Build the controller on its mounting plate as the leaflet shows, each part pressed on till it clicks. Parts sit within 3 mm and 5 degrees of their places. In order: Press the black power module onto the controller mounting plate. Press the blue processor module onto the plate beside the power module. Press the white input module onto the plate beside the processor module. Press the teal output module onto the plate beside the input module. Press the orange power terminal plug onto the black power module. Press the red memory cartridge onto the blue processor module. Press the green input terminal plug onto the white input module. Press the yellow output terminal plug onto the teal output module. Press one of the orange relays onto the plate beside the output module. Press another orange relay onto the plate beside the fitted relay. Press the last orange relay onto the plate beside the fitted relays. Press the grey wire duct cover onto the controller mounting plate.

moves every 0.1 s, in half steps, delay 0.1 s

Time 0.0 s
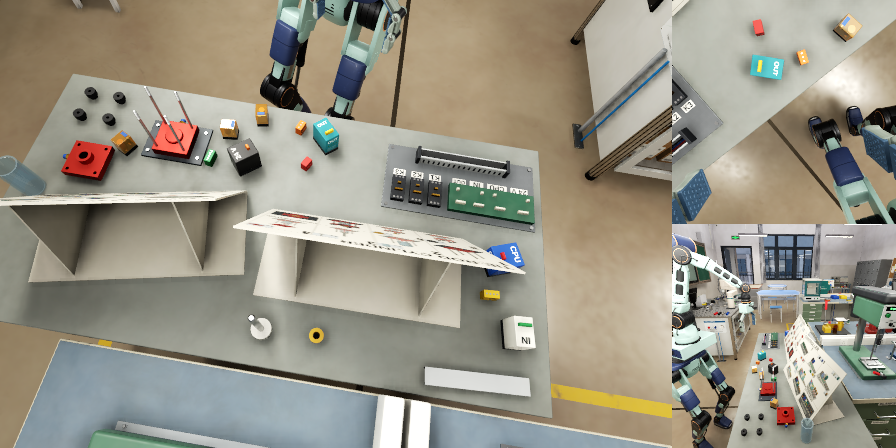C567 R508633405501600500415500552138e489520479

hold
B500501501
B501503502
B502507504
B503511506
B504514509
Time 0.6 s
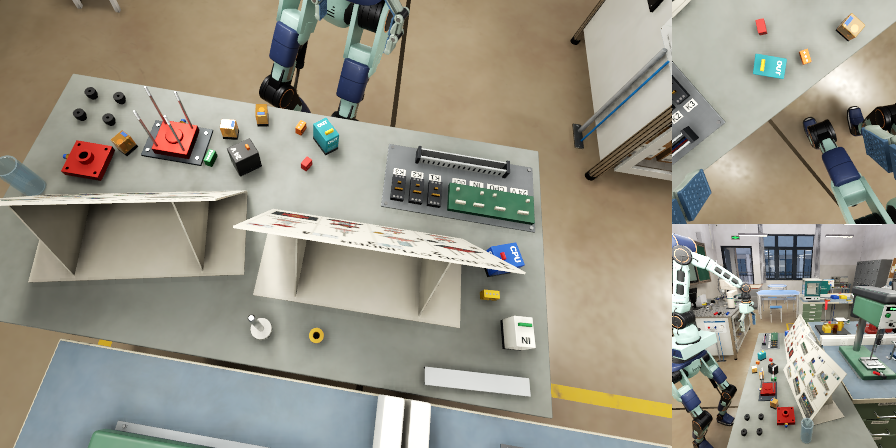C567 R509633404501600500414500552138e491520478

B505517511
B505521513
B506524514
B507526516
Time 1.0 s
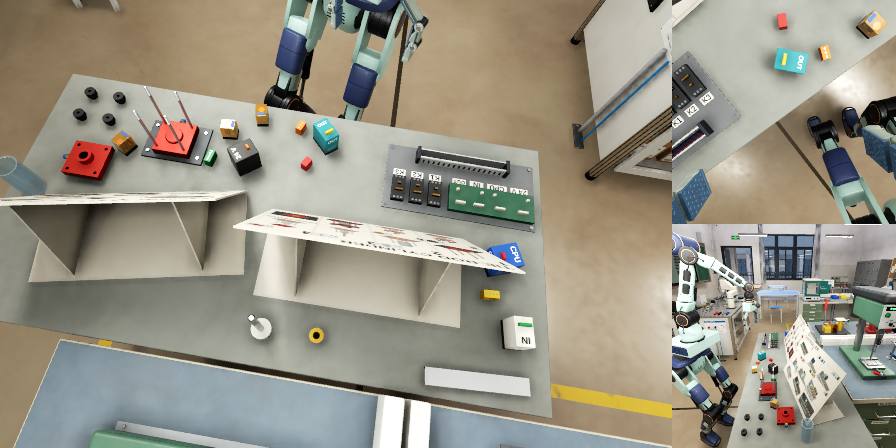C567 R519633398501600500413500549138e499520470

B508528518
B508531520
B508533521
B509535521
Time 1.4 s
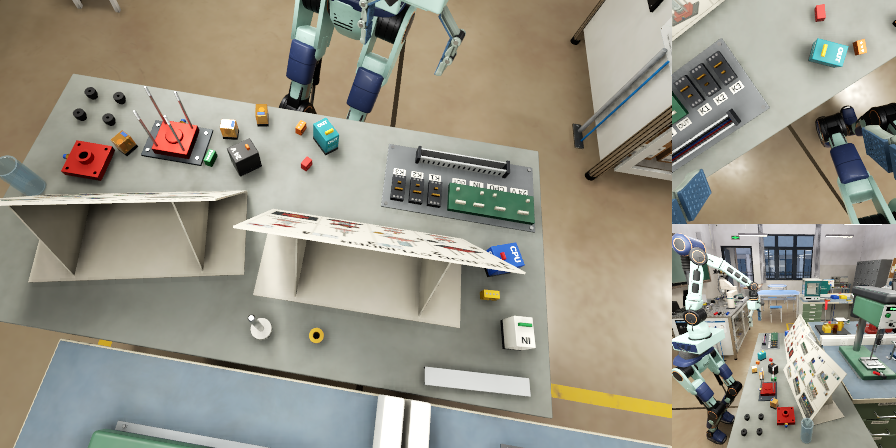C567 R533633391501600500410500544138e508520463

B510536522
B510538523
B510538524
B510539524
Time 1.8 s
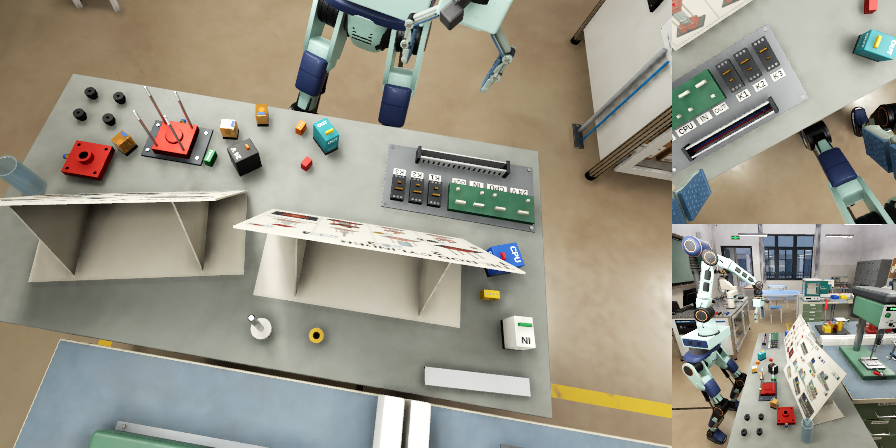C567 R552633382500600500408500538138e522520452

B510539524
B509538524
B509538524
B510537523
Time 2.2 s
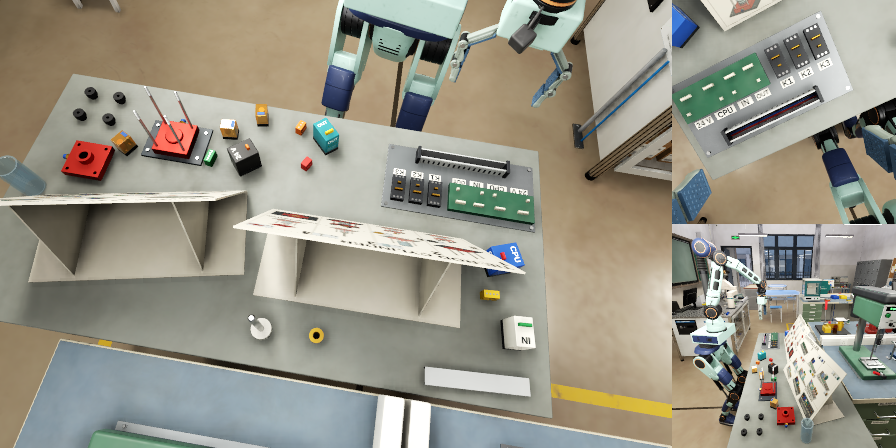C567 R577633373500600500405500530138e543520439

B510536522
B509535522
B508533521
B508531519
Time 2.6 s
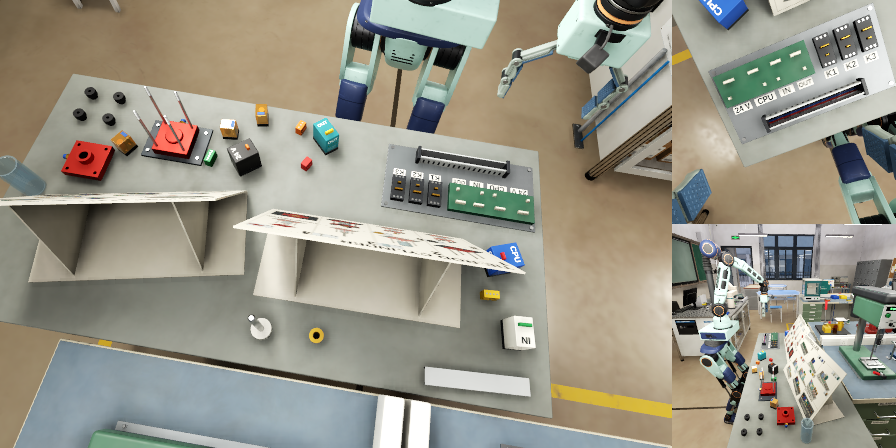C567 R595633368500600500403500524138e555520433

B508529517
B507527516
B506524515
B505520513
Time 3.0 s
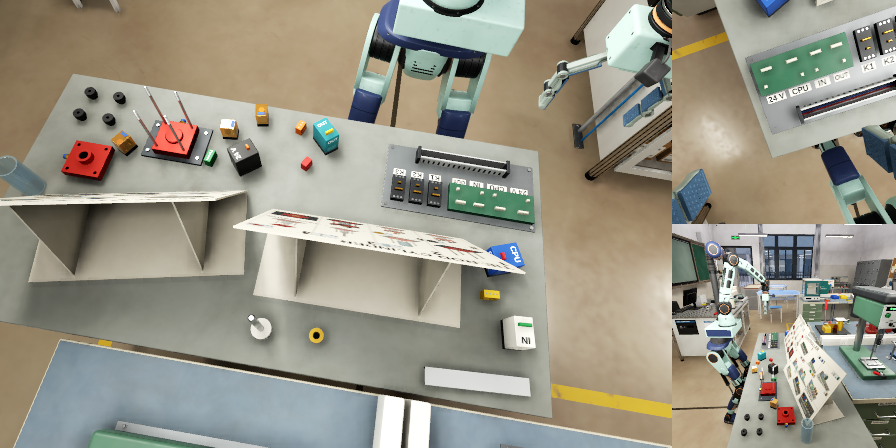C567 R612633364500600500402500519138e569520427

B505517511
B504514509
B503511507
B502507505
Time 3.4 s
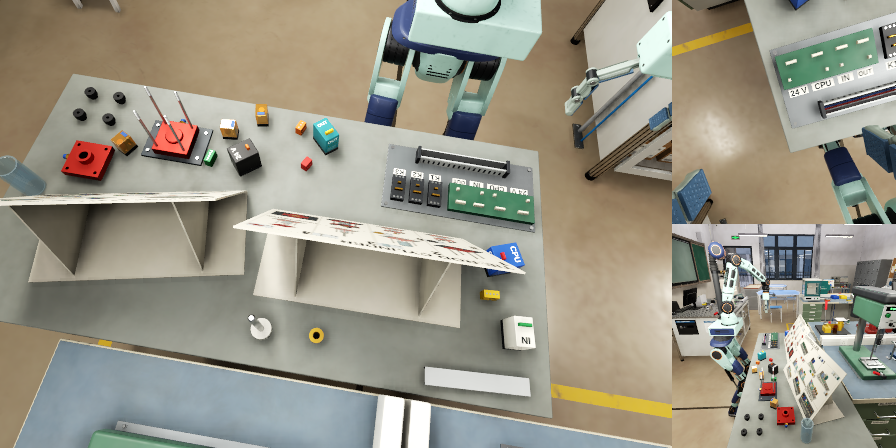C567 R622633362500600500401500516138e577520423

B501504502
hold
hold
hold
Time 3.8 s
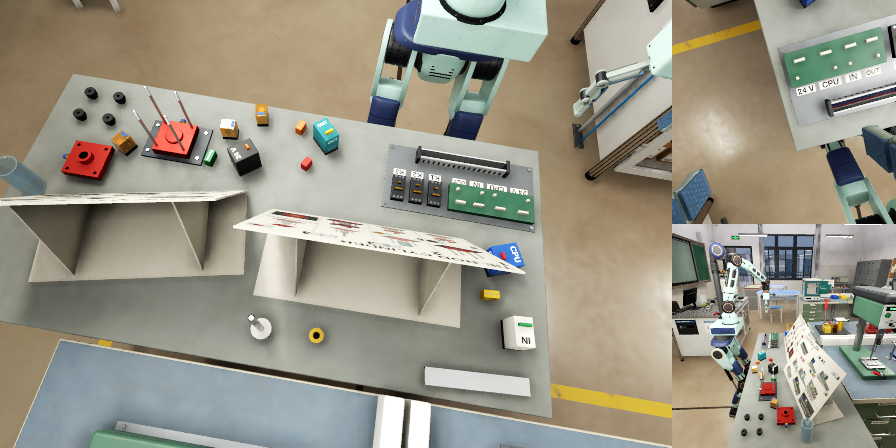C567 R625633362500600500401500515138e579520423

R480500501500498500485
R454500503500496500470
R425500504500494500500
R401500503500492500464
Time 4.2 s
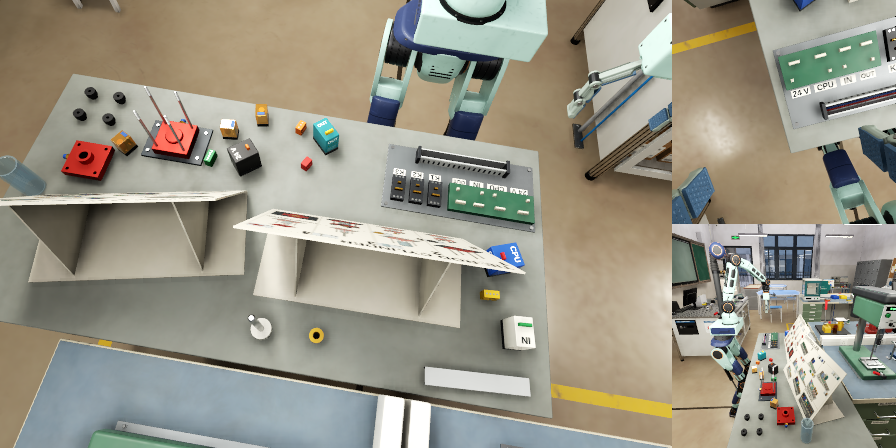C567 R621633362500600500401500513129e578519425

R386500505500490500500
R376502505502488501476
R373504506502486501500
R372506507501484503500
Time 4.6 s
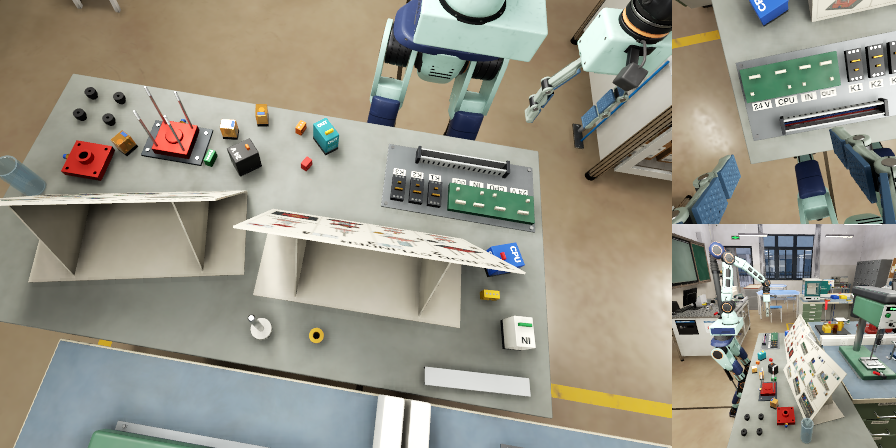C567 R596633363501600500400501506087e575517434

R372506507501484503500
R372508507501484503500
R374510504501484503500
R373510506501482503500
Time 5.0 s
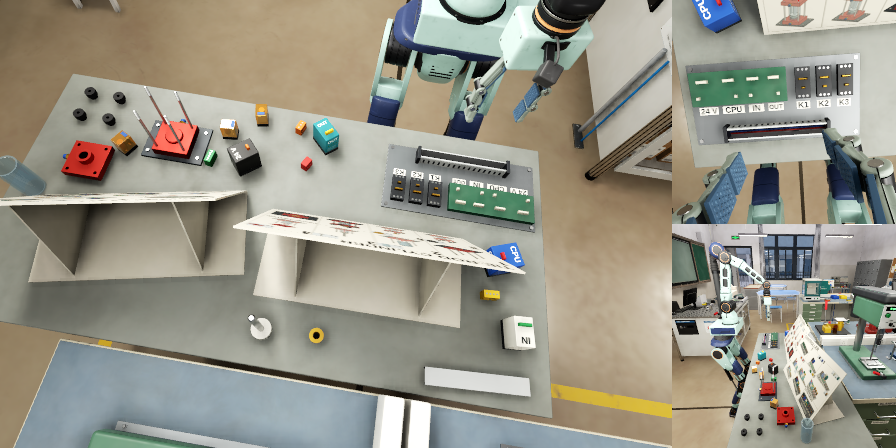C567 R568635364502600500400502493078e572517437

R371512504501482503500
R373514506501482503500
R373516506501482503500
R371518504501482503500
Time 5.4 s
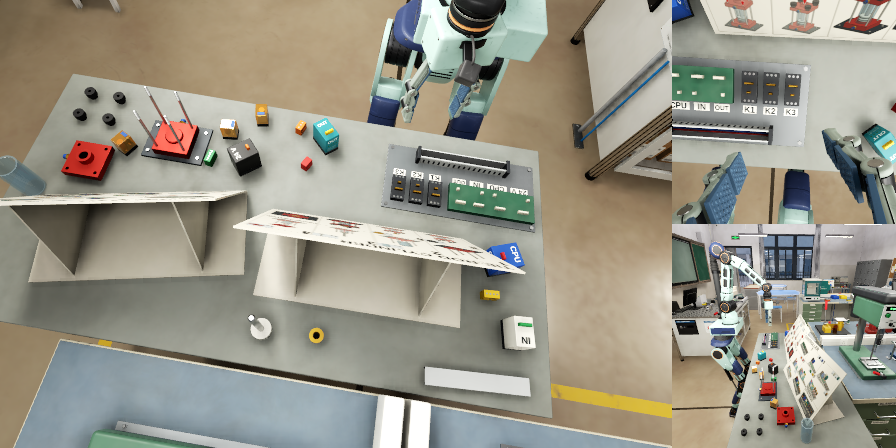C567 R540637365502600500402502480078e567518432

R374520504501482503500
R374522504501482503500
R374524504501484503500
R374528504499484504500
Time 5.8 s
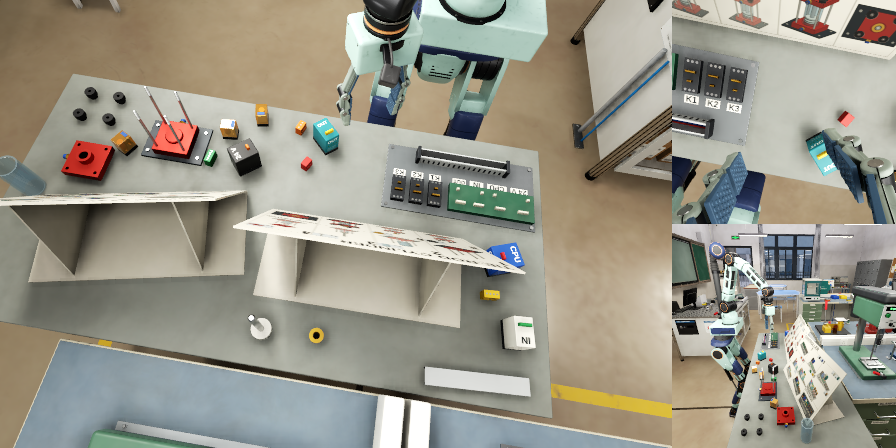C567 R513642366502600500406502467078e556521422

R376532505499484504500
R376534505499486502500
R380538503499488502500
R381544504501488503500
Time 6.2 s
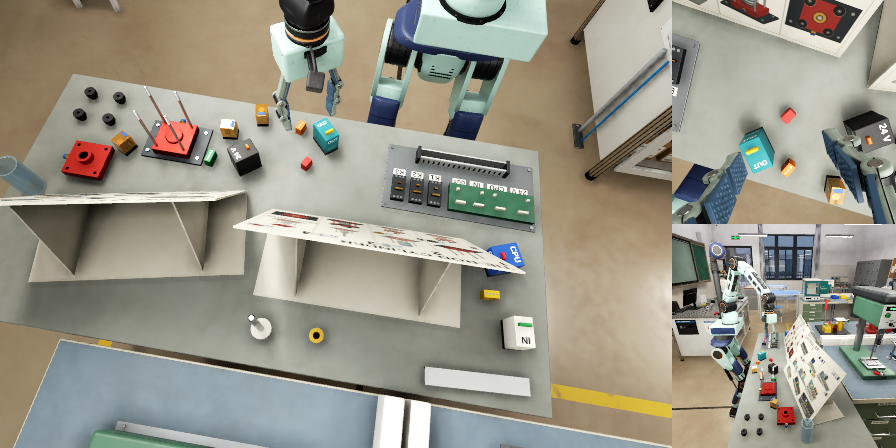C567 R485648368501600500410501456078e540529414

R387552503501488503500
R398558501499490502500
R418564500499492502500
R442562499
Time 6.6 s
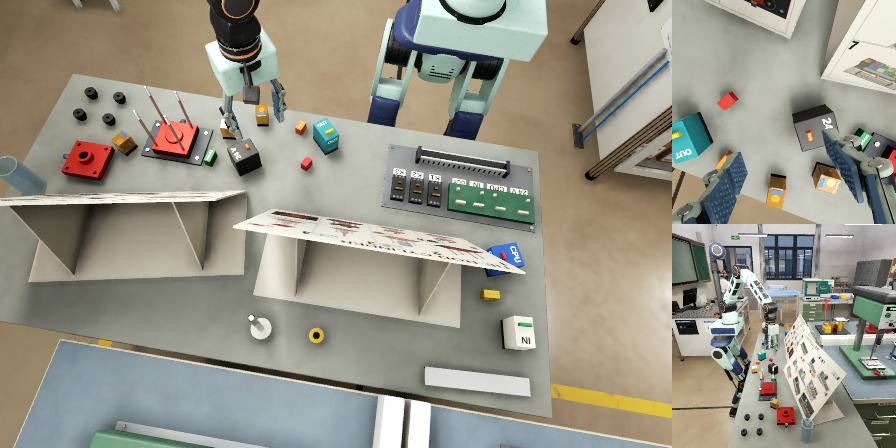C567 R460659369501600501414501448078e522542408

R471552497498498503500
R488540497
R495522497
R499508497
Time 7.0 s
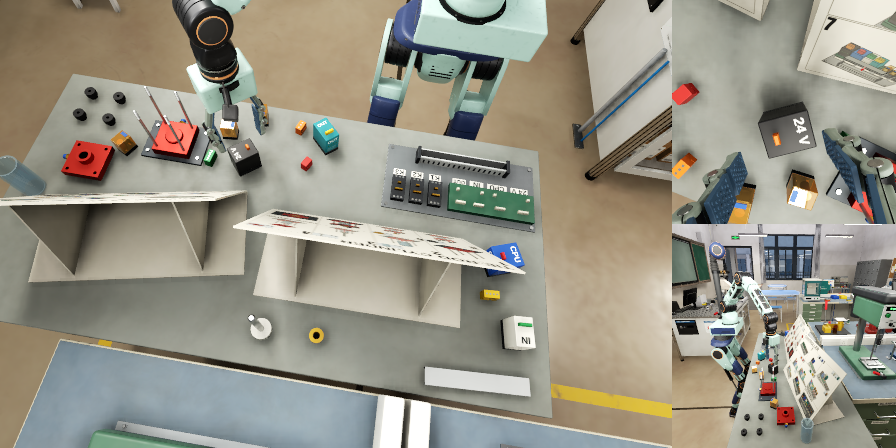C567 R452670369501600500416501446078e514551406

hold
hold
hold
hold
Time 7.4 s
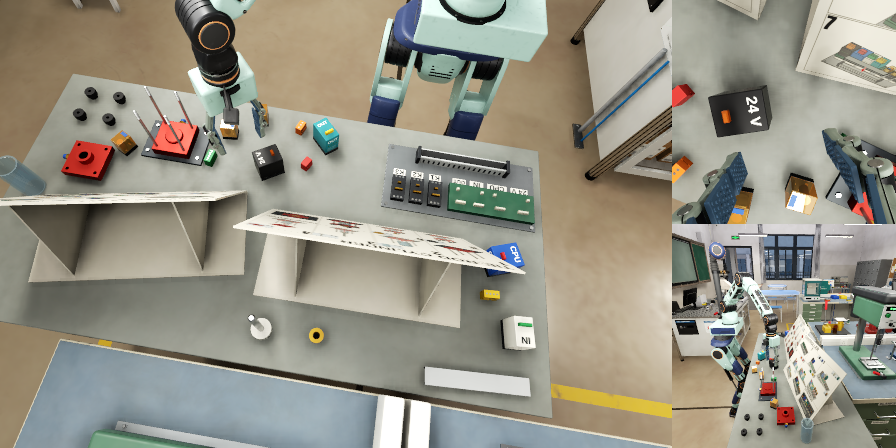C567 R452671369500600500416500446078e514551406

hold
R506488499
R514476497500502500500
R533478494502508501500
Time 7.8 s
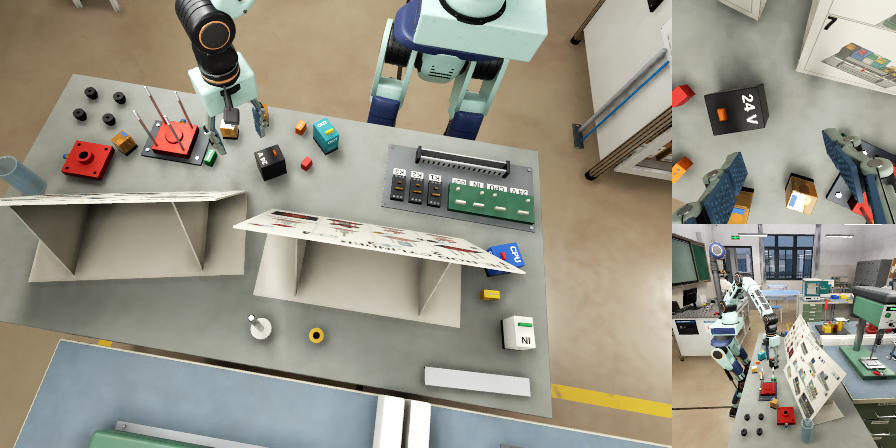C567 R452671369500600500416500446078e514551406

R550490490502512501500
R556500489500512500500
R550510490500512500500
R534520492
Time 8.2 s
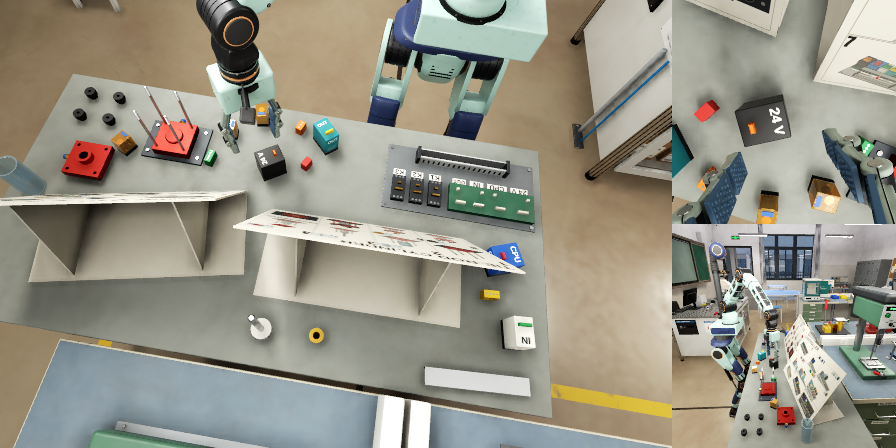C567 R462668367499600500412499453078e521545405

R518522495
R507514500499502497500
hold
R500500500500500500500
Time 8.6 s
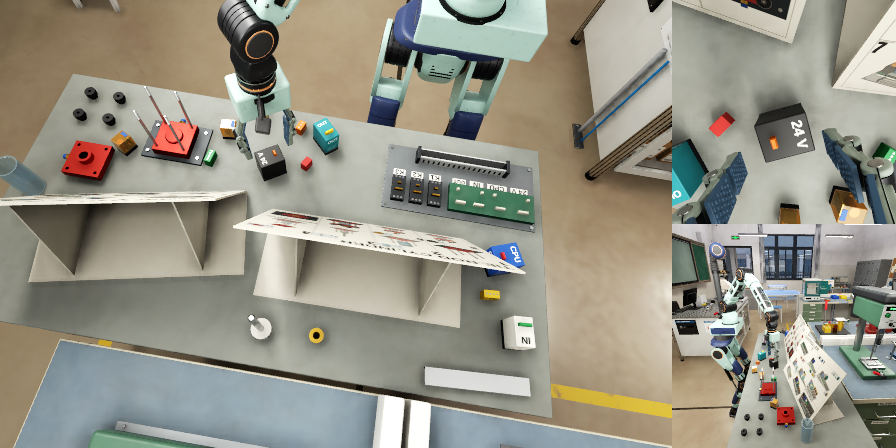C567 R467672366500600500410500456078e522545403

hold
R498502499
R499514494500498500500
R501530488
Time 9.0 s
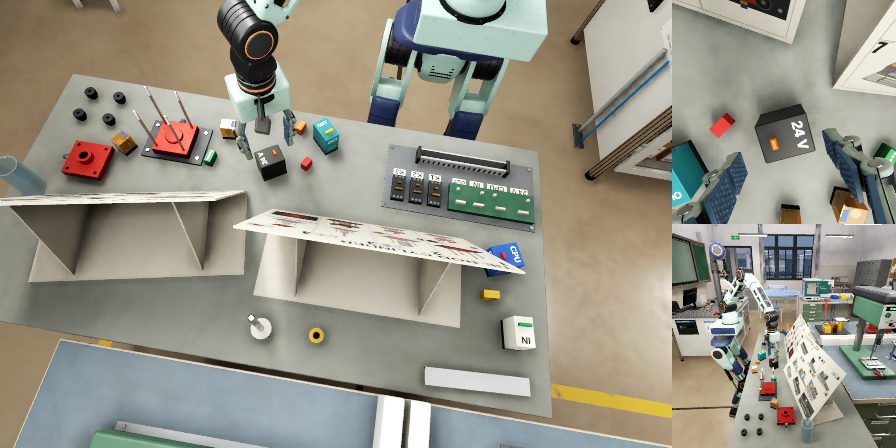C567 R467672366500600500410500456078e522545403

R502542489500498500500
R501544496
R500538500
R500530500
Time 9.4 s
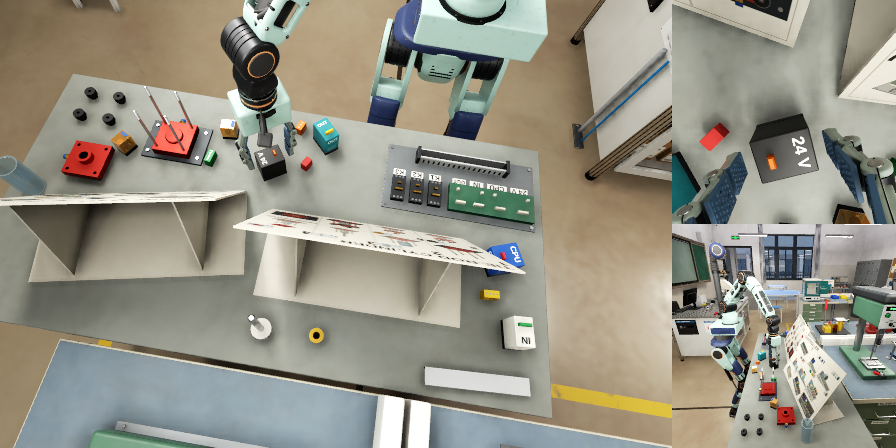C567 R467680364500600500411500455078e519550400

R500516500
hold
hold
R502500501500500500460
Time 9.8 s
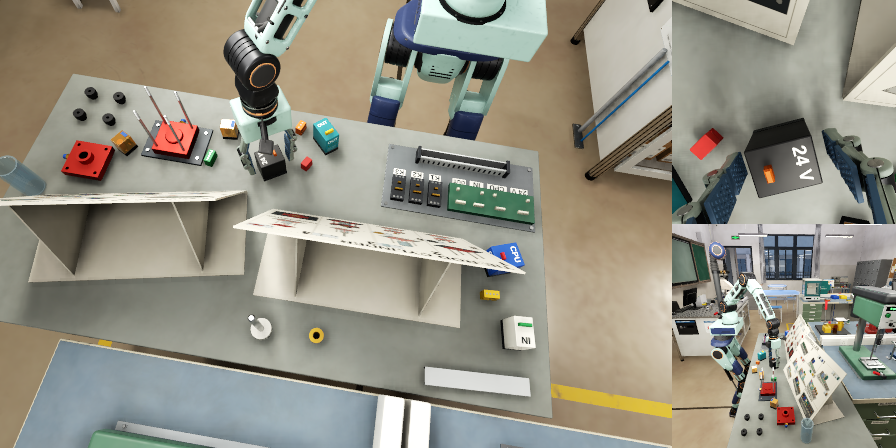C567 R467684364500600500411500455078e518552399

R500500500500500500460
R500500500500500500460
R500500500500500500460
R500502500500500500490
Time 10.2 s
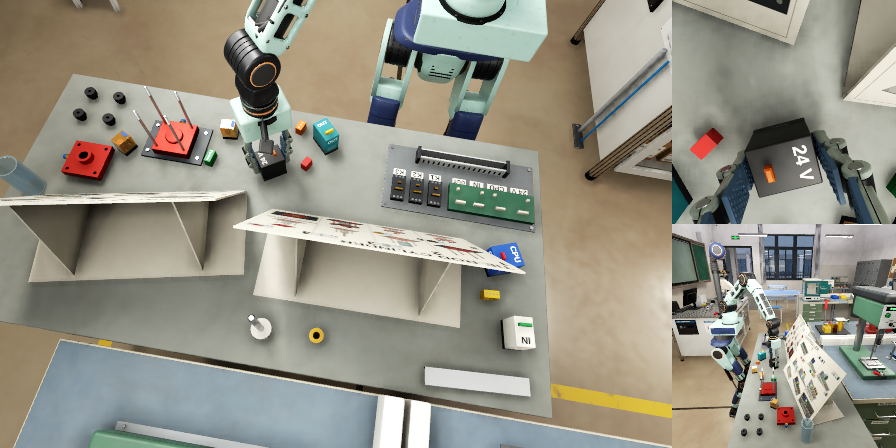C567 R467684364500600500411500455056e518552399

R500502500500500500490
R500498500500500500490
R503482499
R508462498
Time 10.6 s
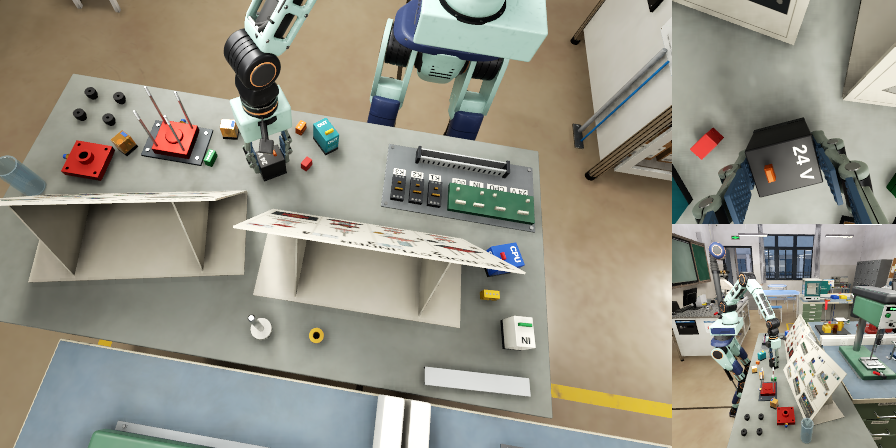C567 R467684364500600500411500455055e518552400

R529452496500496500500
R557454491500492500500
R584460487500488500500
R597468486501486498500
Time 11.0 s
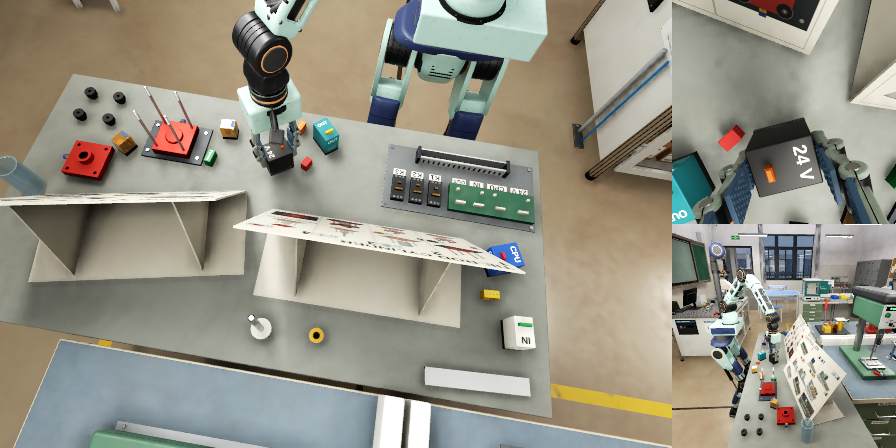C567 R474675363499600500412499452055e524544402

R601474486501482498500
R605480484501480498500
R605484484501480498500
R607486485501478498500
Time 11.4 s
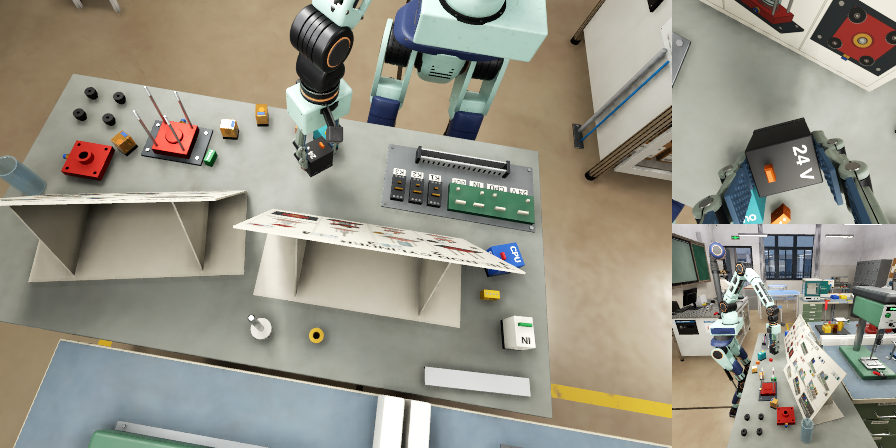C567 R495669360499600500419499442055e537535404

R605486484501478498500
R605488484501478498500
R607492485501476498500
R607494485501476498500
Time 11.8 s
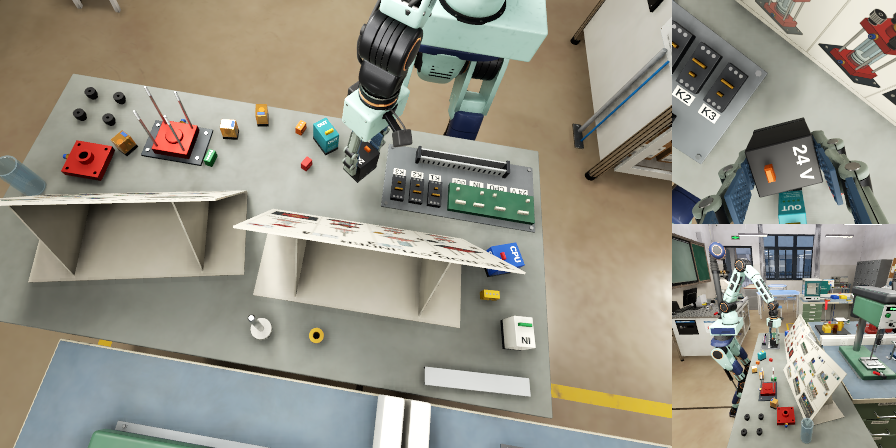C567 R519666357499600500430500429055e548529406

R605494484500476500500
R606494483499476497500
R608496484499476497500
R607498485501476498500
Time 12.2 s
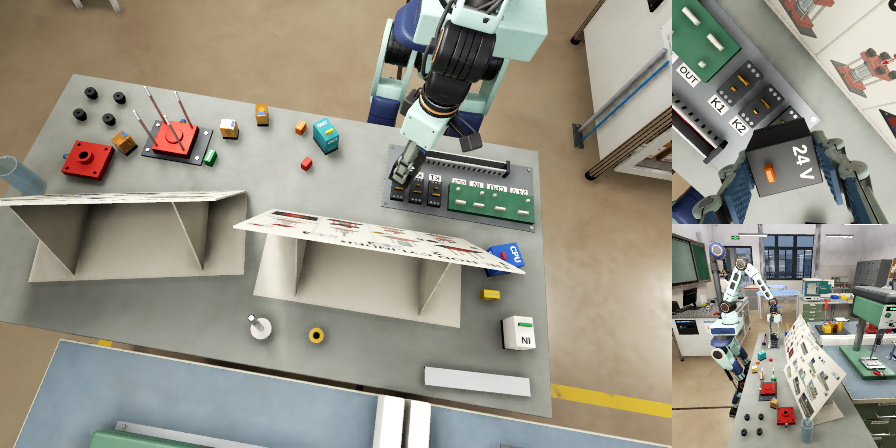C567 R545665353499600500446500416055e559526406

R607500485500476500500
R605500484498476499500
R608502484499476497500
R605504484501478498500
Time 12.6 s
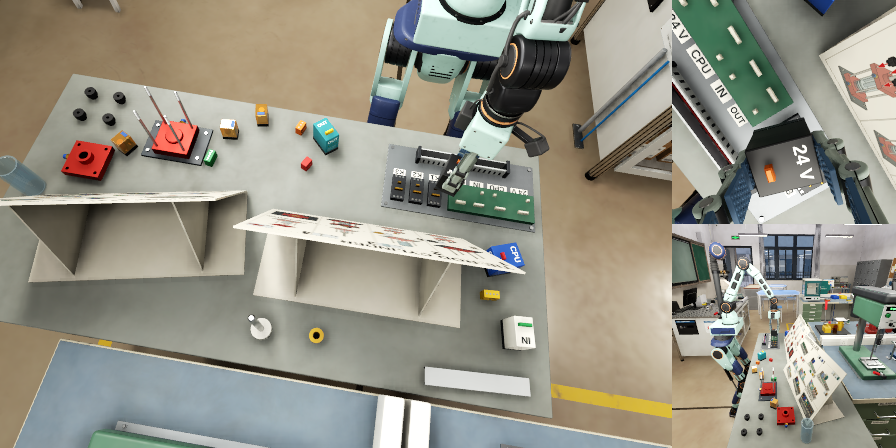C567 R566665350499600500460500408055e565526405

R607506485501480498500
R607508485498480499500e545512480
R604510486498482499500
R597514486500486500500
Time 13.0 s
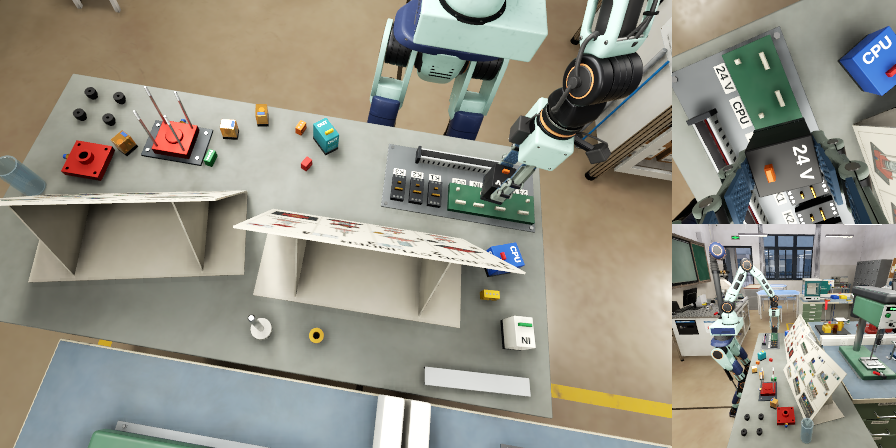C567 R589666347499600500476500403055e574529400

R584518487501488498500
R567524490499490497500
R537530496
R511530498
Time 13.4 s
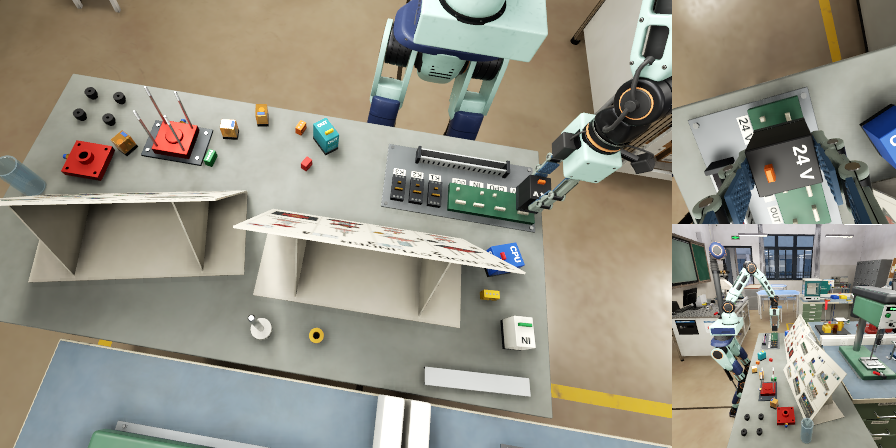C567 R608670345499600501485501401055e582533394

R500520500
hold
hold
R500498500
